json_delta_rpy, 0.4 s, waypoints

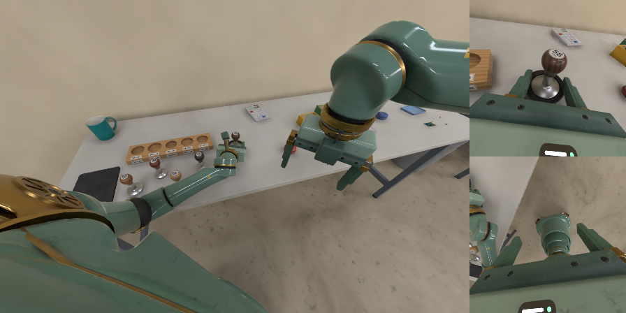R 412 -5 244, 0 0 -100, 0 -100 0, 110. L 596 295 43, 88 31 -35, 34 -94 0, 60. Camera 147 40 523, 58 34 -74, 50 -87 0

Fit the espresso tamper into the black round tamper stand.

{"right": {"position": {"x": -0.1, "y": 0.2, "z": 0.1}}, "left": {"position": {"x": -44.0, "y": -16.1, "z": 22.2}, "rotation": {"roll": 0.1, "pitch": 0.0, "yaw": 0.0}}}
